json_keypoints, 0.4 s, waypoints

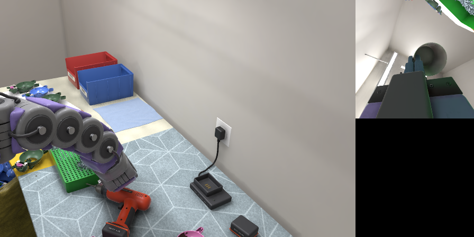R 649 382 173, 28 94 22, -67 35 -65, 6. Base. Camera 52 -476 797, 68 53 -51, 64 -77 4
{"arm": {"points": [615.5, 270.2, 146.7, 657.4, 377.8, 182.0, 639.7, 387.1, 164.8]}, "base": [0.0, 0.0, 0.000]}

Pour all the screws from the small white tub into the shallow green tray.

{"arm": {"points": [616.3, 267.5, 149.8, 656.0, 377.0, 180.2, 642.5, 383.7, 167.1]}, "base": [-0.1, 0.0, 0.001]}
